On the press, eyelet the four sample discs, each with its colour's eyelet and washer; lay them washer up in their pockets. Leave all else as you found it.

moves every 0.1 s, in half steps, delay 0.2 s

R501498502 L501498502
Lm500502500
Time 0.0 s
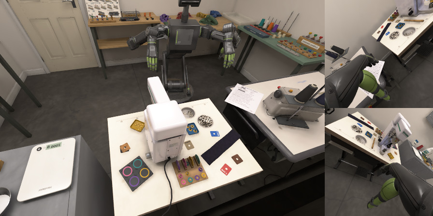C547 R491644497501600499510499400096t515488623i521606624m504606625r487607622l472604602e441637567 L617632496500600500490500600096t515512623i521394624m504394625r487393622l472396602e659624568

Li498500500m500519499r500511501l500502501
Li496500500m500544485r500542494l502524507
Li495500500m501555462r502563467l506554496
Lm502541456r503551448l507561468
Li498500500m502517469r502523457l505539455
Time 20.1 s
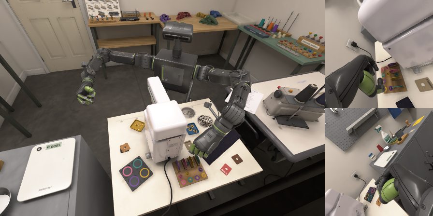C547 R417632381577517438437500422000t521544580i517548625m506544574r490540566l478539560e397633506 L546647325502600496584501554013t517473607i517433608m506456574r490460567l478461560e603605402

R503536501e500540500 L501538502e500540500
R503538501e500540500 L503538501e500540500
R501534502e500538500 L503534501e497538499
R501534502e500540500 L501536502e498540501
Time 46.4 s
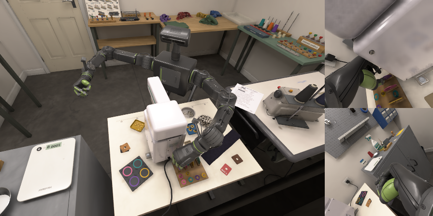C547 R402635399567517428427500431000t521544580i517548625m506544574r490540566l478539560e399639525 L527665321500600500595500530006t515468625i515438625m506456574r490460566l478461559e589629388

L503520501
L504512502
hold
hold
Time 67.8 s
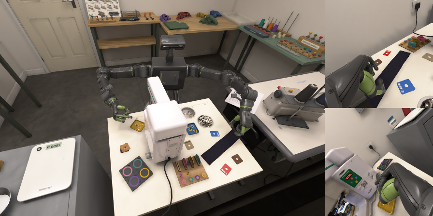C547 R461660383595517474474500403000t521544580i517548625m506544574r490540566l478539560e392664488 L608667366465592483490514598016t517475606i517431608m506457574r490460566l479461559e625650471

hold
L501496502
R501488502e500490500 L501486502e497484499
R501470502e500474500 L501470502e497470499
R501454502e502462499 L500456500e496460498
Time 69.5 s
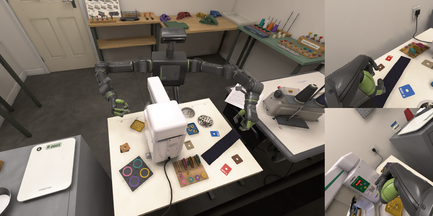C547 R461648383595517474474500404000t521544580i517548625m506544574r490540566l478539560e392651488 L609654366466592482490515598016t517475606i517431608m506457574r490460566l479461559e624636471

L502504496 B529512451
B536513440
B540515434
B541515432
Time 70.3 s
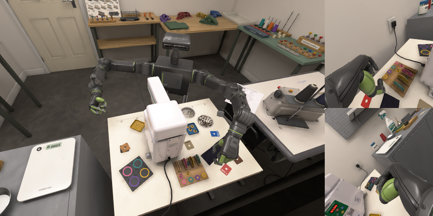C547 R427648381582517445445500417000t521544580i517548625m506544574r490540566l478539560e394651502 L562655319462592495521515597016t517475606i517431608m506457574r490460566l479461559e611636417

B512505480
hold
hold
hold
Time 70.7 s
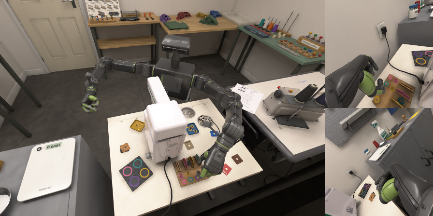C547 R416648382577517438437500422000t521544580i517548625m506544574r490540566l478539560e396651507 L545655308462592498530514594016t517475606i517431608m506457574r490460566l479461559e601636398

hold
hold
hold
hold
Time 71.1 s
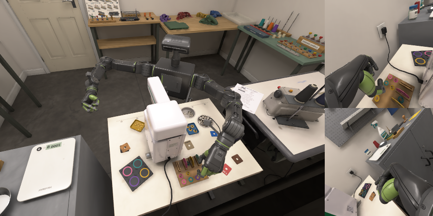C547 R417648383577517438437500422000t521544580i517548625m506544574r490540566l478539560e396651507 L545654309461592498530515594016t517475606i517431608m506457574r490460566l479461559e601636398

hold
L506514499503500493500
L512534497505498485500
L516552495505498478500
L517558494505498474500
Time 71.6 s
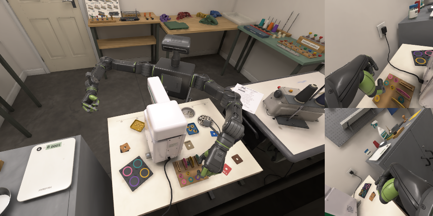C547 R417648383577517438437500422000t521544580i517548625m506544574r490540566l478539560e396651507 L546655308463593499530513594016t517475606i517431608m506457574r490460566l479461559e601637398

L516550495505498478500
L512534497504500483500
L509516499502500492500
L503502501501500497500
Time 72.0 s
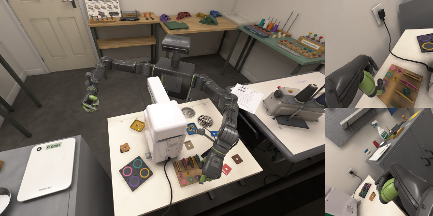C547 R417648383577517438437500422000t521544580i517548625m506544574r490540566l478539560e396651507 L550667307479598502530504595016t517475606i517431608m506457574r490460566l479461559e597639396

hold
hold
hold
L501498502
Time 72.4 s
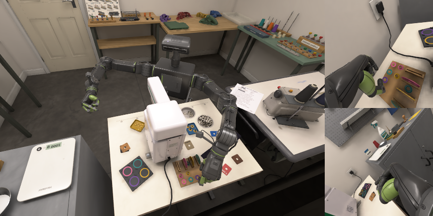C547 R417648383577517438437500422000t521544580i517548625m506544574r490540566l478539560e396651507 L551670307483598504530502595016t517475606i517431608m506457574r490460566l479461559e596639396

L502508503
L504526507
R503498501 L504542507
L502552503e517514501
L501550502e512514500
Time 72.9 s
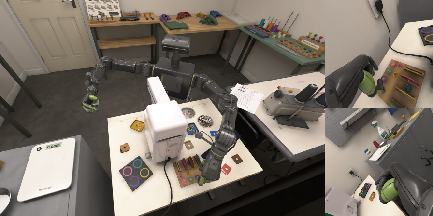C547 R417648383577517438437500422000t521544580i517548625m506544574r490540566l478539560e396651507 L551674308483599503530502595016t517475606i517431608m506457574r490460566l479461559e598640396

L501536502
L502520503
L501506502
hold
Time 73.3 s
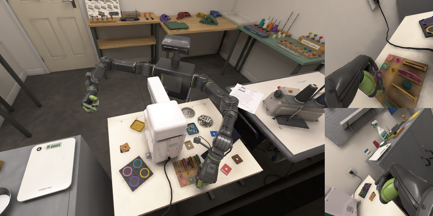C547 R417648383577517438437500422000t521544580i517548625m506544574r490540566l478539560e396651507 L551683308483598504530502595016t517475606i517431608m506457574r490460566l479461559e601643396

hold
hold
Lt501495500i501505500
hold
Li501505500
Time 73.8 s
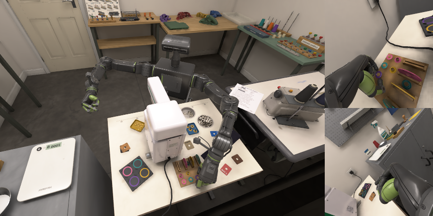C547 R417648383577517438437500422000t521544580i517548625m506544574r490540566l478539560e396651507 L551684308483598503530502595016t517475606i517431608m506457574r490460566l479461559e602644396

Li500505500
Lt500499500i500505500
Lt500503500i500501500
Lt500501499i500500499m500500498r500500498l500500499
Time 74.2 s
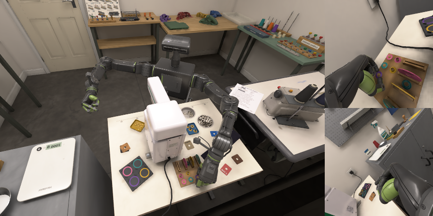C547 R417648383577517438437500422000t521544580i517548625m506544574r490540566l478539560e396651507 L551684308483598503530502595008t518470606i518437608m506457574r490460566l479461559e602644396

Lt500498499i500502499m500500497r500500497l500499498
Lt500498500
Lm500500498r500499498
Ll500500499
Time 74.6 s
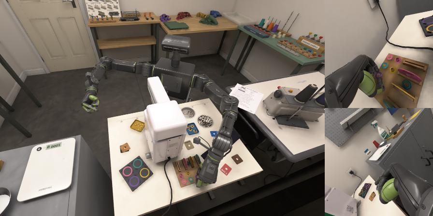C547 R417648383577517438437500422000t521544580i517548625m506544574r490540566l478539560e396651507 L551684308483599503530502595008t517470606i518439607m506457572r490460564l479460558e601644396

hold
Lr500500499
L501490502
L501472502
L501454502
L501442502
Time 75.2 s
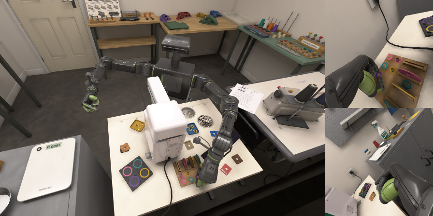C547 R417648383577517438437500422000t521544580i517548625m506544574r490540566l478539560e396651507 L551683308483599504530502595007t517470606i518439608m506457571r490459563l478460557e601644396

L500436512502500503500
L500440531505498508500
L502446548507498512500
L501452563512498516500e551480525
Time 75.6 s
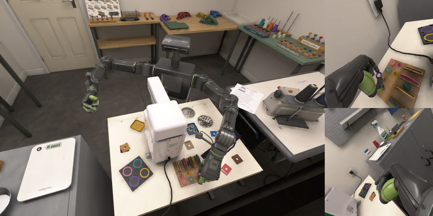C547 R417648383577517438437500422000t521544580i517548625m506544574r490540566l478539560e396651507 L551672309482598504530501595007t517470606i518439608m506457571r490459562l478460557e599640396

L500462561512498516500e547484523
L500474545509498511500e533490519
L500486526506498506500
L500494512
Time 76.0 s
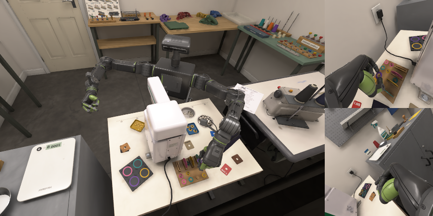C547 R417648383577517438437500422000t521544580i517548625m506544574r490540566l478539560e396651507 L550662320472595510529498596007t517470606i518439608m506457571r490459562l478460557e609635401

L502496503501500502500
hold
hold
B498499504
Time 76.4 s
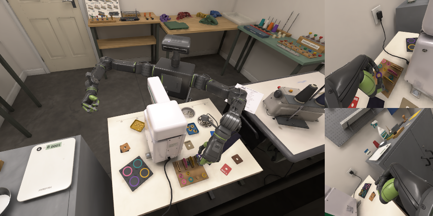C547 R417648383577517438437500422000t521544580i517548625m506544574r490540566l478539560e396651507 L549660324469594512528497596007t517470606i518439608m506457571r490459562l478460557e611635403

B491496515
B482491531
B474486546
B468483558
